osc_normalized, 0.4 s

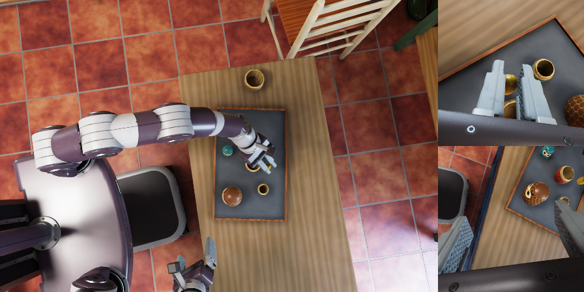R 319 -160 300, 17 55 -82, 88 29 38, 94. L 604 19 116, 38 -60 -71, -85 -53 0, 18. Base. Camera 414 -14 1416, 4 11 -99, 97 -26 1

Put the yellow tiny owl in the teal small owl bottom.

[0.000, 0.000, 0.000, 0.000, 0.000, 0.000, -1.00, -0.015, -0.054, 0.001, 0.000, 0.000, 0.000, 1.00, 0.000, 0.000, 0.000]
